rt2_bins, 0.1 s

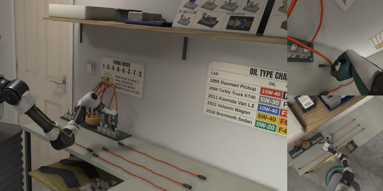R 487 -518 929, 4 -19 -98, 51 -84 18, 3, tips 16 33 124, 16 58 125, 6 45 63, -10 43 56, -22 41 51. Base. Camera -1237 -1083 1595, 94 21 -25, 24 -97 6

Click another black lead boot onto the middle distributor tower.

0 131 133 129 129 127 126 255 128 128 128 128 128 128 128 128 128 128 128 128 128 128 128 128 128 128
